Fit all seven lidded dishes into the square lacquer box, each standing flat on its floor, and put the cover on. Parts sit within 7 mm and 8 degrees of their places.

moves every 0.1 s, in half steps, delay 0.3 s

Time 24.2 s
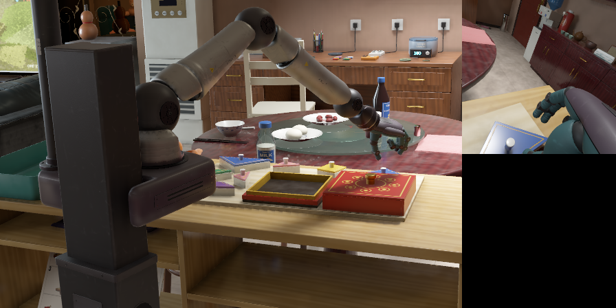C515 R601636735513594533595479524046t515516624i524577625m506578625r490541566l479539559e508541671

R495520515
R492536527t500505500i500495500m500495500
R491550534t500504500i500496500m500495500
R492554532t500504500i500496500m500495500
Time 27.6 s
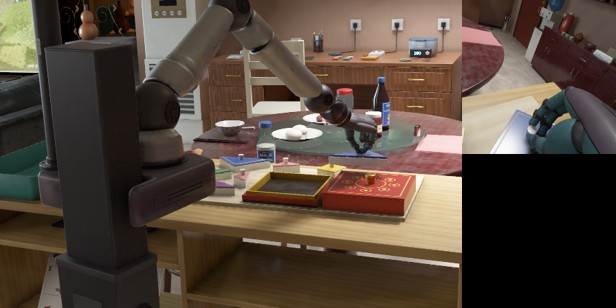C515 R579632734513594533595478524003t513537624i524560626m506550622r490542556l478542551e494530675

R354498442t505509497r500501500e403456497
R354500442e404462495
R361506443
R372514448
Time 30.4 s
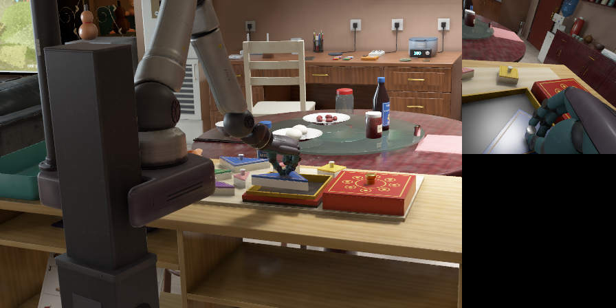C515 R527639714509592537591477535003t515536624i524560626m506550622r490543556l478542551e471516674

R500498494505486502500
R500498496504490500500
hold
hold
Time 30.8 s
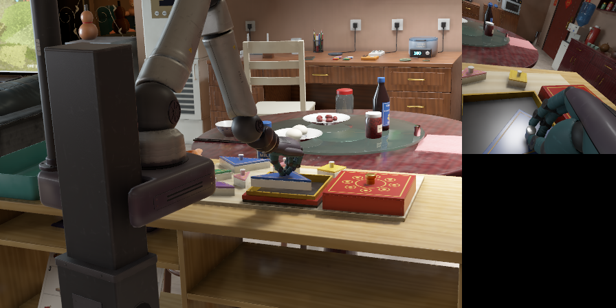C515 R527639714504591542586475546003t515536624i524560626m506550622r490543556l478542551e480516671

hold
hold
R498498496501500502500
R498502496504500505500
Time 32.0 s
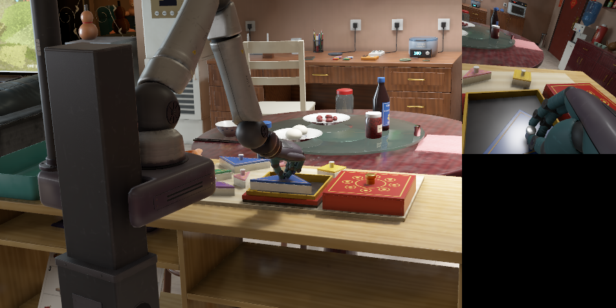C515 R527641713500589545585476547003t515536624i524560626m506550622r490543556l478542551e485518670

R500510494
R500510494
R500510494
R500510494
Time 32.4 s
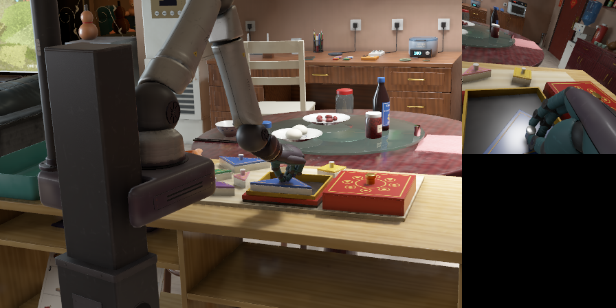C515 R527644713500589545585476547003t515536624i524560626m506550622r490543556l478542551e486520671

R500508494
R500508494
R500506494
hold
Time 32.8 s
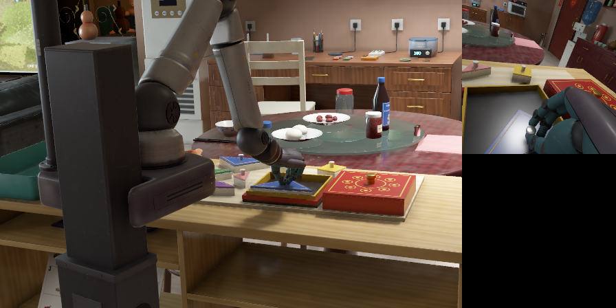C515 R527646712500589545585476547003t515536624i524560626m506550622r490543556l478542551e487522672

hold
Rt505509497i497489496
hold
hold
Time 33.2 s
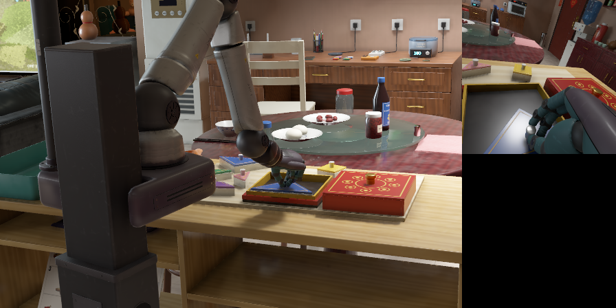C515 R527647712500589545585476547003t516537624i524560626m506550622r490543556l478542551e488523673

R499498498t502505499i500494498
R499494498t499500500i501500500
R499492498t499498500i501503500m500502500
R499488498t499497499i500505500m500505500
R500484500t500490500i500510500m500514502r500499502l500499501
R498476505t500484500i500513500m500520502r500500504l501497503
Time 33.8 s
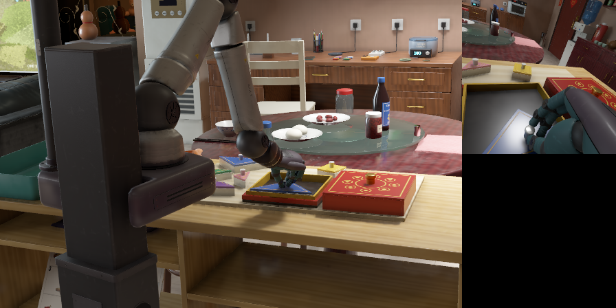C515 R527647712500589545585476547005t516535625i524560626m506550622r490543556l478542551e488523673

R490458522500502500500m500517502r500499503l500499504
R481442547497506499500m500510501r500497504l500499503
R468442583497512497500m500505501r500498504l501499505
R457454614495516498500r500498504e381480526
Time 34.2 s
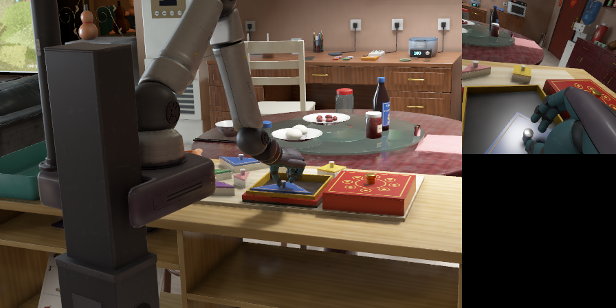C515 R527645712500589545585476547027t515526624i524570626m506564624r490542558l478540552e487521672

R446474635493520499500r500500502l501500504
R440486647493520499500r500500502l500500502
R438494647493520499500
R440498642495520498500r500500502
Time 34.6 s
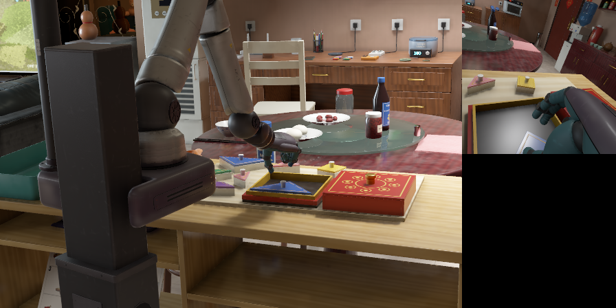C515 R524637723503590544587476543042t515518624i524575626m506575625r490540563l479539558e475515672

R448498624496518500500
R458498600497514499500
R464494585500510500500e297688527
R465490577502508499500e327702512
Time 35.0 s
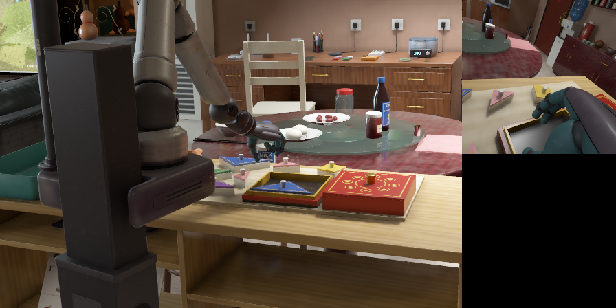C515 R515636746508592539591477534042t515518624i524575626m506575625r490540565l478539560e450522682

R460488591500510500500e373710503
R451492612497514499500e430706503
R449502626495518498500
R448512628494518496500
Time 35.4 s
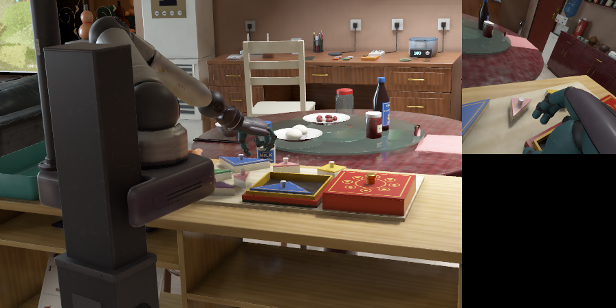C515 R510636762510593536594478528042t515518624i524575626m506575625r490540566l478539560e419548688

R457520605495518498500
R471520571
R484512539500508500500
hold
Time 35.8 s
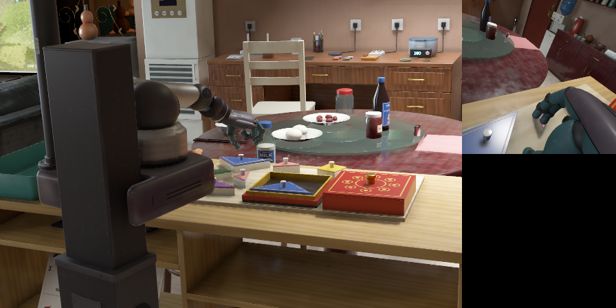C515 R502636781514593533595479521042t515518624i524575626m506575625r490540566l478539560e412578690

hold
R500498500500500500500
R501498497
hold
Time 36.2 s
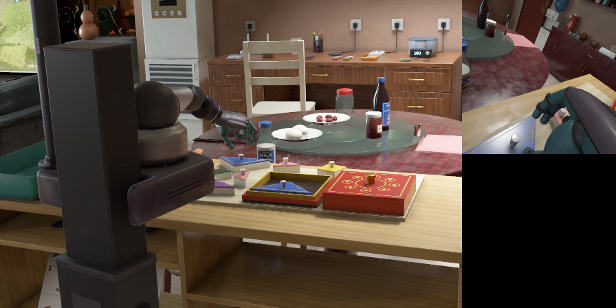C515 R498638791516594531596478516042t515518624i524575626m506575625r490540566l478539560e418585692

R501500497t500505500i500494500m500495500
R502508506
R502520514i500494500m500495500
R502534521t499504500i500494500m500495500
R502544521i500494500m500495500
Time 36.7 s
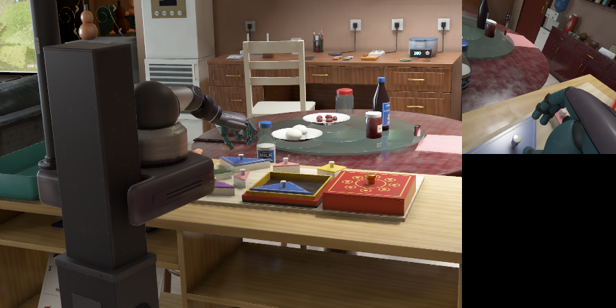C515 R498639791516594531596478516037t516521624i524572626m506572625r490540566l478539560e419586692

R503544516t500504500i500494500m500495500
R501536513t500504500i500494500m500495500
R502526506t500504500i500494500m500495500
R501516502t500504500i500494500m500495500
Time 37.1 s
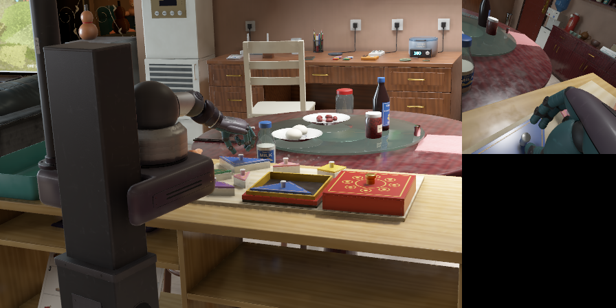C515 R499644794516594531596478516025t515525624i524564626m506566625r490540566l478539560e423589693

R501508497t500504500i500494500m500495500
R500504496t500504500i500494500m500495500
R500502496t500505500i499498499m500494500
Rt500499500m500494500
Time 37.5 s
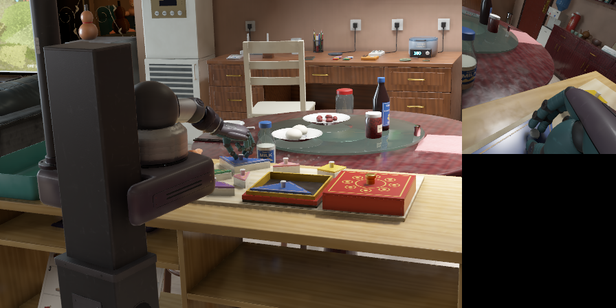C515 R499649796516594531596478516014t515530624i524557626m506560626r490540566l478539560e426592694

R501502497t500501500i499496499m500499500
Rt500506498i499492498m500498498r500501499l500501499
Rt501511497i498491497m500497497r500500497l501501498
Rt501513496i498491497m500495497l501501497
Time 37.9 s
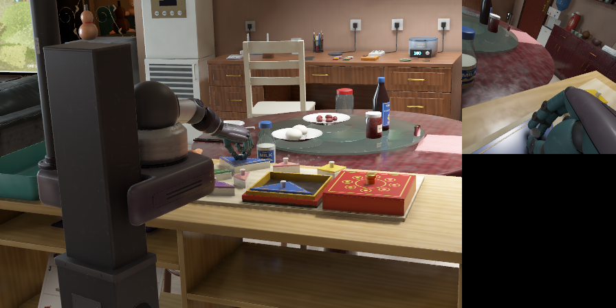C515 R499649796516594531596478516009t515532624i524556626m506554626r490540566l478539560e426592694

Rr500500497
Rr500500497l501500498
R500496496r500500497l500500498
R500488494500498500500
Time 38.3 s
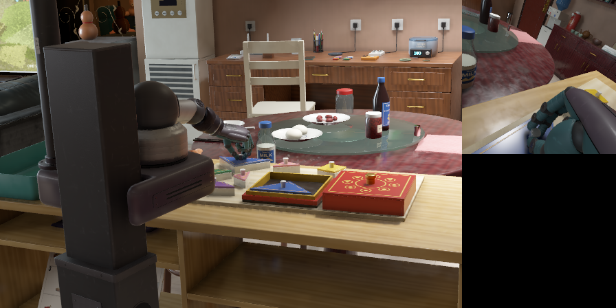C515 R499649796516594531596478516006t515534624i525554626m507554625r490540564l479540557e427592694

R505468485500490500500m499495497r500500497l500500498e474482496
R511438469500478500500t501507498i498493497m499496498l500501498
R521418452502466499500t501509498r500501497l500501498
R526414437502458499500t502511497m500496498l500501498
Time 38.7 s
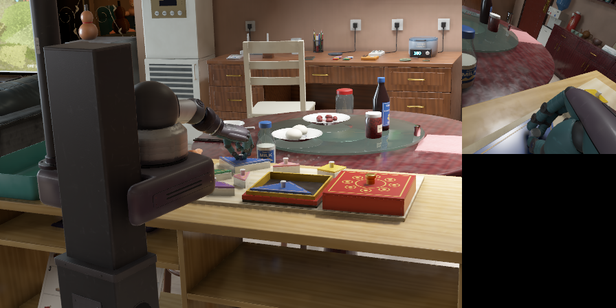C515 R499649796516594531596479517006t515534624i525554626m507554625r490540560l479540555e426592694

R528426427500454500500t502513497i497493498l500501498e509286496
R525450431499456498500r500501499
R521474437497462499500
R512488447497464499500i498491497m500495498r500502499
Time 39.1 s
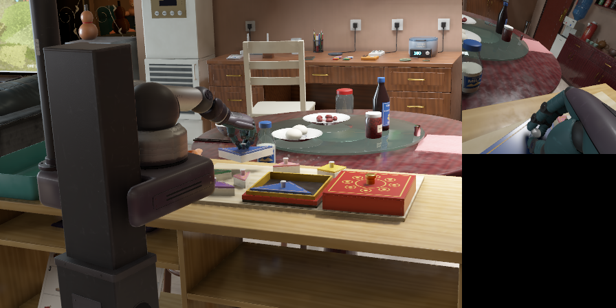C515 R502638789509594534592479533006t514533624i525553626m506554625r490541557l478541552e418579693

R510492452497466499500
R511488454499464498500
R510486452502462499500
R511484450503458501500
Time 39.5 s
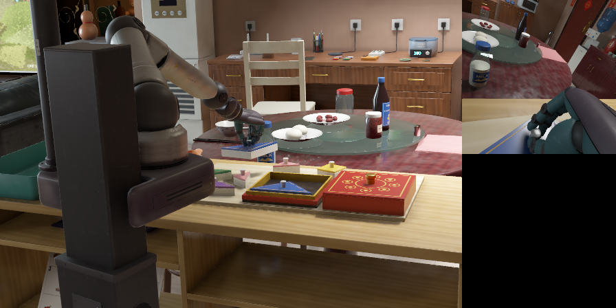C515 R505634779502594534583479552006t514534624i524554626m506554625r490542556l478542551e432544691

R514486446503452501500
R519488438503448501500
R524492429502442504500t503512496
R526494422502440504500
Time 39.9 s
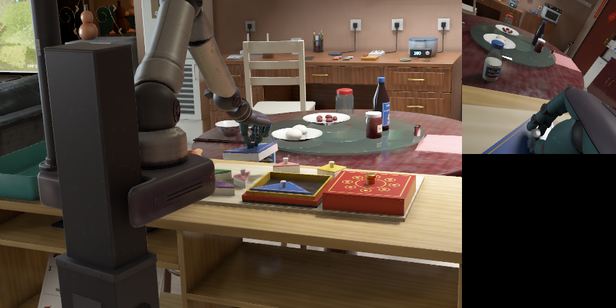C515 R508633771496594533570479568005t514533625i525553626m507554625r490543556l478542551e466524682

R529496419502438504500
R529496414502436504500
R533496413501434502500
R538498410501434502500
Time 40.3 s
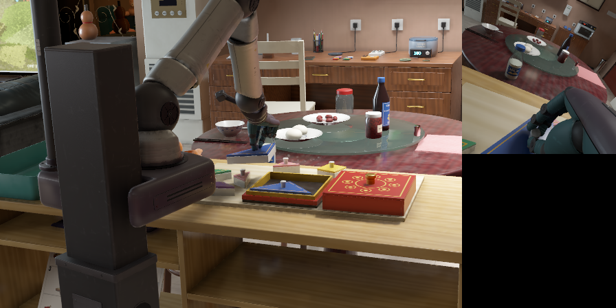C515 R511633760486594531546479586005t514533624i525553626m507554625r490543556l478542551e499523665

R543504410501434502500
R537518417501440502500
R531530429502448504500
R518532449502464504500
